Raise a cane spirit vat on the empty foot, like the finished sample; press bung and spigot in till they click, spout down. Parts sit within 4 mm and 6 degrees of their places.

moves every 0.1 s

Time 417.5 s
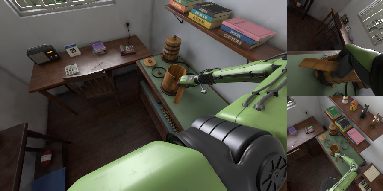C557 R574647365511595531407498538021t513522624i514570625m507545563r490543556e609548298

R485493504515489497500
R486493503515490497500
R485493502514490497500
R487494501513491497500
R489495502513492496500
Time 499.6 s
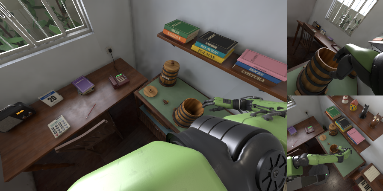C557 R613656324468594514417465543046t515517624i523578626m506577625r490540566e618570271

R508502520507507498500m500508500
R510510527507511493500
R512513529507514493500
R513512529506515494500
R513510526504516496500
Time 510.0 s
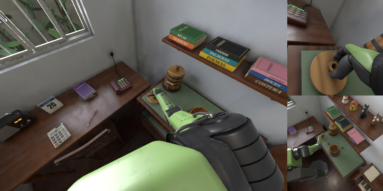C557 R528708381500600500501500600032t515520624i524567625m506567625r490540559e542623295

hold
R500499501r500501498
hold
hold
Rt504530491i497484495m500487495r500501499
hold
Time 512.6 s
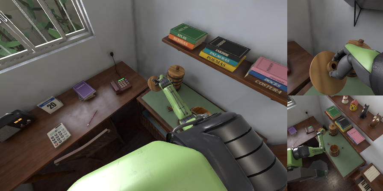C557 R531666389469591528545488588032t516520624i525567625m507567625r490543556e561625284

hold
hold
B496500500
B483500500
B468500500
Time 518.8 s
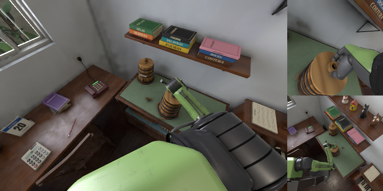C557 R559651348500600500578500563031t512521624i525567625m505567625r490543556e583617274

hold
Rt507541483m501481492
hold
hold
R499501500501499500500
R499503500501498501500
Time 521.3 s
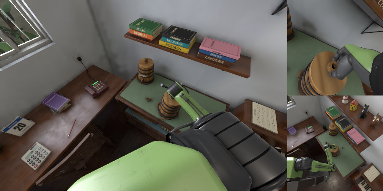C557 R559656349500600501572499570032t514521624i524567625m505567625r490543556e585617270

Rt500499500i500501500m500501500
Rt500498500i501502500m499502500
Rt500498500i500504500m500504500
Rt500495500i500508500m500508500r500499502
Rt500492500i499511500m501511500r500499505
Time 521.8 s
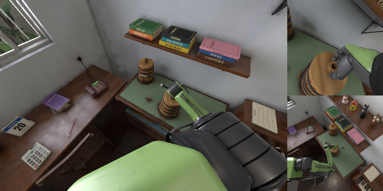C557 R559656349499600501572499570041t514516624i525573626m505572625r490543556e585617270

Rt500495500i499508500r500499505
Rt501499500r500499505
Rr500499505
Rr500499505
Rt500501500
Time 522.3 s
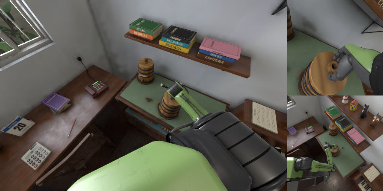C557 R559656349499600501572499570053t515513624i524580626m506580625r490540564e585617270

hold
hold
R500491499501500499500t500504500i500498500m500498500
R500481499501500498500t501516498i499492499m500493498r500500498
R499472500501501497500t500506500i500497500m500497500r500499500
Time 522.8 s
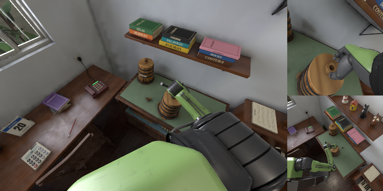C557 R559651348502600502572497570040t516521624i523576625m506576624r490540565e586616271

R498466501501501496500t501517497i499490498m500491498r500500498
R499469500501501497500t499493501i500502500m500502501r500500501
R500478500501501498500
R500489500
R500496500500500499500r500500501
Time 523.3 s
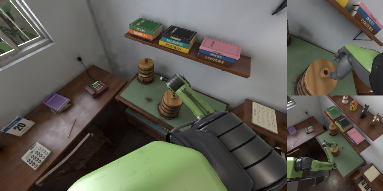C557 R559639349506600504573493568045t515517624i523577625m506577625r490540566e586614277

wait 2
R500500500500500500500
Rt500497500i499505501m500495498
Rt500488501i497514502m499480488
Rt500479500i495523500m499472472
Rt500475499i494521498m500472458
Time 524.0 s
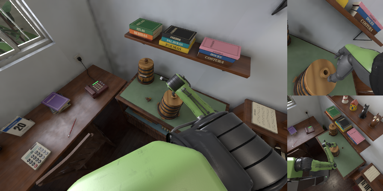C557 R559639349506600504573493568058t514502625i520595627m505553606r490540566e586614277

Rt501482498i495515497m501485463
hold
Ri498503499m501499491
Rm500500497
R500500501t499504501i499496501
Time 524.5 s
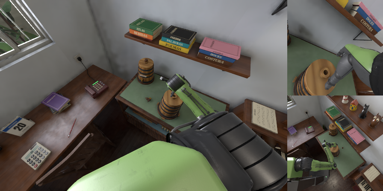C557 R559639349506600504573493568071t515488623i515606624m506543575r490540566e586614277

R503503507503500501500t500511501i500489502
R507506515507500501500t500511501i500489501
R513510524510499502500t500512500i500487500
R518513530513499503500t500511500i500489500
R522513534515498505500t500512500i500488500
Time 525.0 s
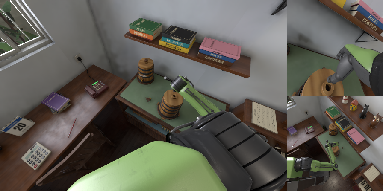C557 R566644361502598521572484567045t515505624i515587625m506544575r490540566e592610276

R524513535516496507500t500513500i500489500
R524511532516495509500t500511500i501489500m500500499r500500499
R525509528515494510500t500501500i500498500m500500499r499500500
R525506524513492511500t500502500i500499500m501500500r500500501
R524504521511491512500t501513498i501485498m500500499r500500499
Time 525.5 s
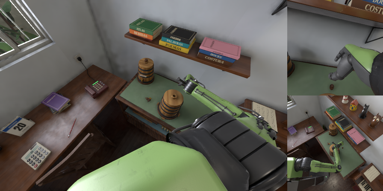C557 R578649378481588545567478571031t515515625i515578625m506544574r490540566e604598275

R523501517509491513500t500501500i500499500m500500501r501500500
R522498513507491513500t500499500
R520496508504490514500m500500501r500500501
R519494504502489514500
R518492501500489514500
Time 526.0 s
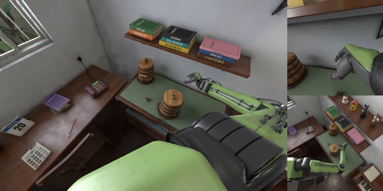C557 R589647383451575545558488581028t515517624i515577625m506544575r490540566e612582277

R516490498499489514500
R512490496497491512500
R509490495497493510500
R506492496498495507500
R503495497499497504500
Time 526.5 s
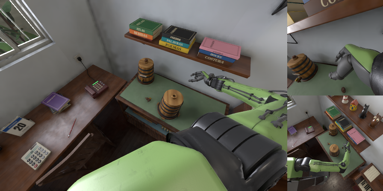C557 R594642380432565534547502588029t515517624i515577625m506544575r490540566e614573280

R501498498499498501500
hold
R500500500500500500500
hold
hold
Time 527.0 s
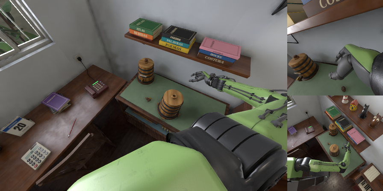C557 R594642380432565533546502589029t515517624i515577625m506544575r490540566e614572280

R499502500
R499506500e500507500
R500511500e500511500
R500516501e500516500
R500520501e500520500
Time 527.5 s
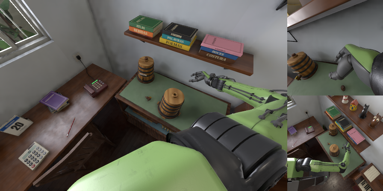C557 R594642380432565533546502589029t515517624i515577625m506544575r490540566e614571281

R500523500e500524499
R500527500e499527497
R499527500e499528497
R499525501e499525498
R500523502e500523500
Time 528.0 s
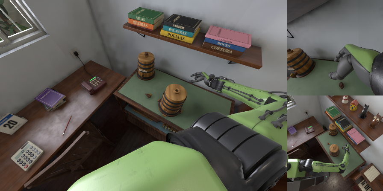C557 R594643380432565534546502589029t515517624i515577625m506544575r490540566e614572280

R500522502e500521500
R500524502e500523499
R500524501e500523499
R500523501e500523499
R500523502e500522500
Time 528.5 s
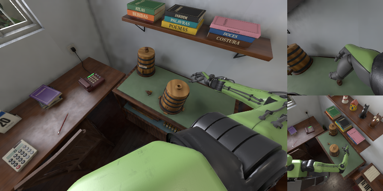C557 R594643380432565534546502589029t515517624i515577625m506544575r490540566e614572280

R500523502e500522500
R500523502e500522500
R500522501e500521500
R500523501e500522500
R500524501e500523499
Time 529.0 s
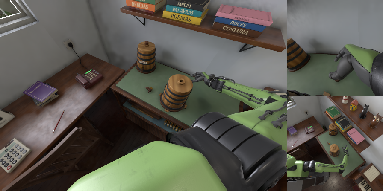C557 R594643380432565534546502589029t515517624i515577625m506544575r490540566e614572280

R500523502e500523499
R500523502e500523500
R499523502e500522500
R499523501e500522500
R500521501e500521500
